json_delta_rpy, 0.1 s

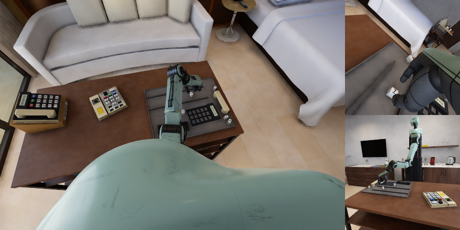R 642 -366 868, 0 -4 -100, 5 -100 4, 19, tips 20 29 149, 20 83 150, 8 53 89, -13 48 80. Base. Head -20 60. Camera 92 -24 1646, 46 -17 -87, -35 -94 0

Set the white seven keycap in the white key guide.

{"arm": {"position": {"x": 0.1, "y": -0.4, "z": -0.9}, "rotation": {"roll": 0.1, "pitch": 0.0, "yaw": -0.1}}}
